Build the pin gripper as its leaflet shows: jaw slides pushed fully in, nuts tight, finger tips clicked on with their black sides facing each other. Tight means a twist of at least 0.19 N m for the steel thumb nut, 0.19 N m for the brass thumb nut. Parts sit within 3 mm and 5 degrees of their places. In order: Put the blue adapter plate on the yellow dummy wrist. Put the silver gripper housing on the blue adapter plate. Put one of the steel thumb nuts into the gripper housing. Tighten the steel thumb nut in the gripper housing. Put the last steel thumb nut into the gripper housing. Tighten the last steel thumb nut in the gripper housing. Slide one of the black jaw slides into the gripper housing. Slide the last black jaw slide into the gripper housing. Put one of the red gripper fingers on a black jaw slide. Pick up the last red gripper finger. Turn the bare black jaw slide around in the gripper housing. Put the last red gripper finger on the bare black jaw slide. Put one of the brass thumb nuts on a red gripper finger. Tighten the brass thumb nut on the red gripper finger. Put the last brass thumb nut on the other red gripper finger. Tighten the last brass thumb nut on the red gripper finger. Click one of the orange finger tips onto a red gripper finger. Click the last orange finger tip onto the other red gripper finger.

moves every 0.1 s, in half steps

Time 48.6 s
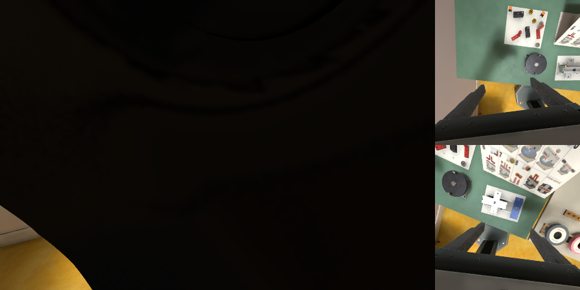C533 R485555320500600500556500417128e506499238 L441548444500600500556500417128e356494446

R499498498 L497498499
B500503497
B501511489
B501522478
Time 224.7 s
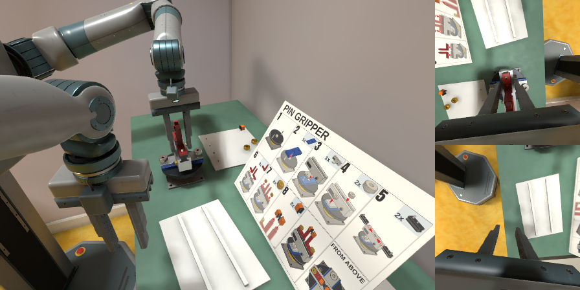C533 R458595316500600500600500509045e426501242 L470597397500600500406500467038e449510477

L499450503
L498430501
L498406501e483450499
L498392501e480442496
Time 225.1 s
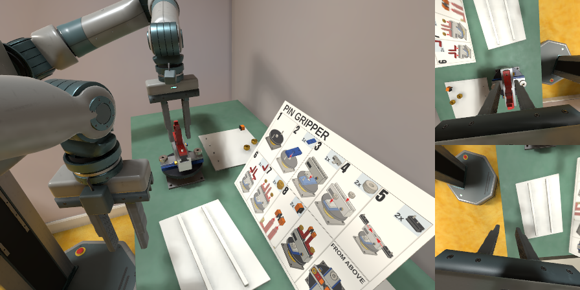C533 R458595316500600500600500509045e426501242 L470587397500600500406500466038e447505478

L498392501e478442497
L501402504
L515424514500498500500
L535450531500492500500
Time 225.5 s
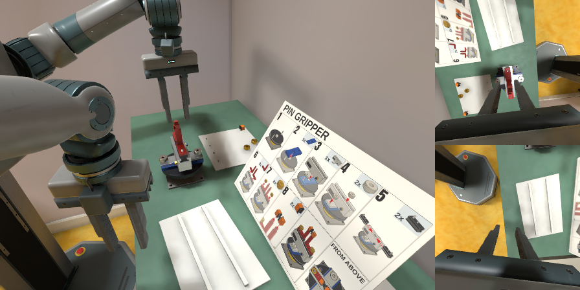C533 R458595316500600500600500509045e426501242 L471572398500600500406500466038e443497478

L562478549501480502500
L584500565500466500500
L601520578500448500500e500524521
L610534584502436499500e504530518
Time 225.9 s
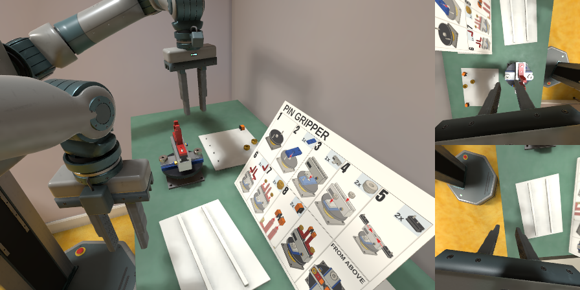C533 R458595316500600500600500509045e426501242 L484572408499600499414499449038e442499482

L612548585502428499500e508532510
L610556586502424499500e514540504
L610566584501424497500e517546501
L605574584501424497500e520548496
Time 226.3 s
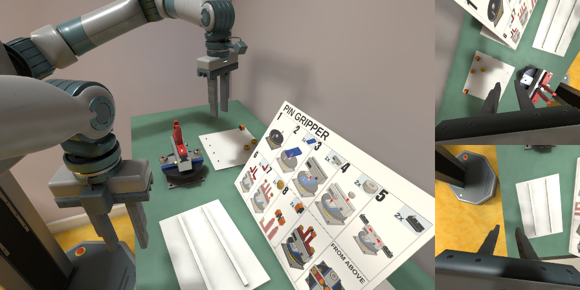C533 R458595316500600500600500509045e426501242 L502581421499600500441499420038e444504483

L601584578501424497500e523552488
L596592574501422497500
L587602568501422497500
L579610561501426497500
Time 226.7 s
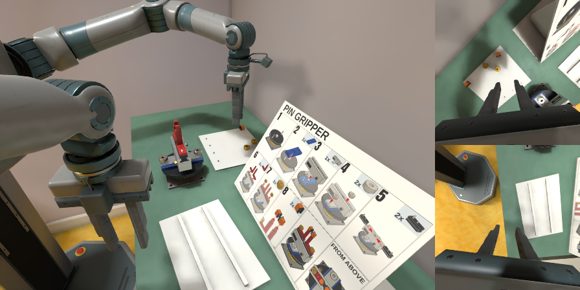C533 R458595316500600500600500509045e426501242 L516595432499600500478499402038e447512482

L562614549501436497500
L548612537501448497500e527568472
L531602524501464497500
L517590513
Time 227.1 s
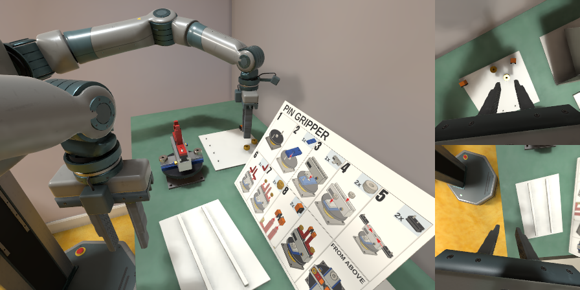C533 R458595316500600500600500509045e426501242 L524612438499600500505500400038e451523478

L508570506501490497500
L503550503
L498530501
L498514501
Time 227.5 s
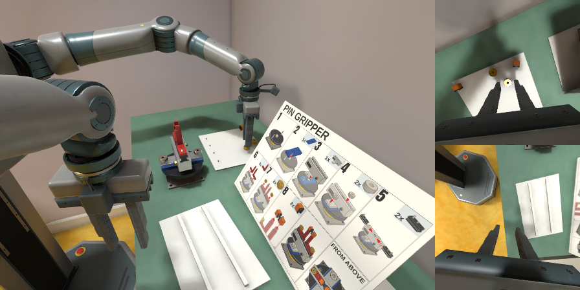C533 R458595316500600500600500509045e426501242 L525620439500600500508500400038e452528477

hold
hold
hold
hold
L497514499
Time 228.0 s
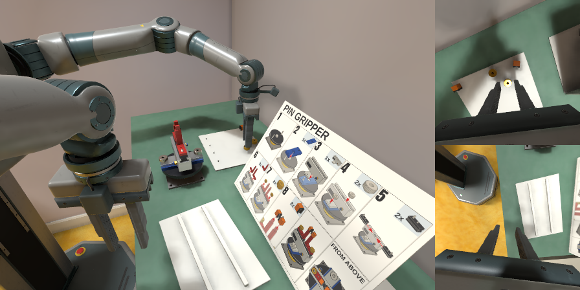C533 R458595316500600500600500509045e426501242 L525621439500600500508500400038e452529477

L497528499
L497534499
L498530501
L498520501
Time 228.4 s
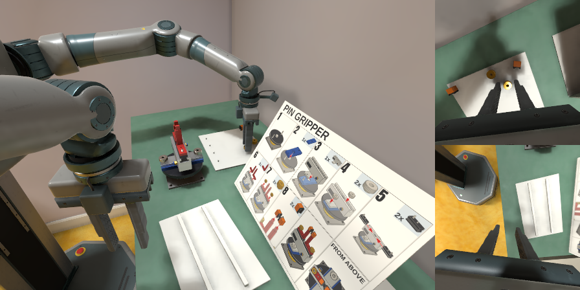C533 R458595316500600500600500509045e426501242 L525626439500600500508500400038e453531477

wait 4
L498498501500500500462
hold
hold
hold
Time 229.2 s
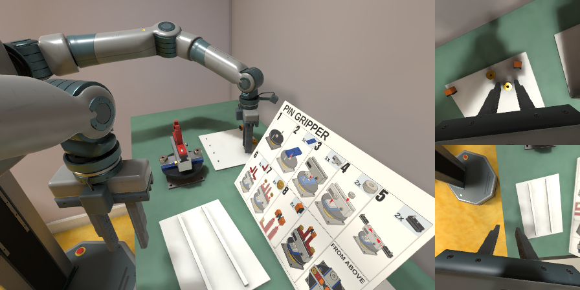C533 R458595316500600500600500509045e426501242 L525627439500600500508500400038e453532477

hold
hold
hold
hold
L497486499
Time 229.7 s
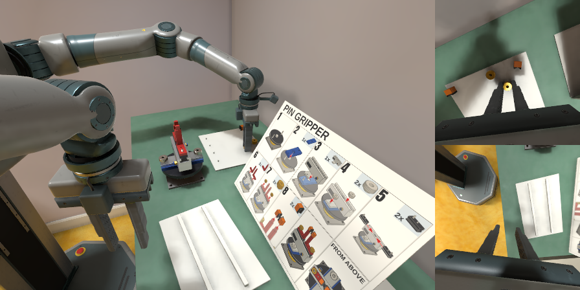C533 R458595316500600500600500509045e426501242 L525627439500600500508500400023e453532476

L497466499e499480496
L492436496499494498500e497464503
L484408490500486500500e491444505
L472386480500472500500e488432508
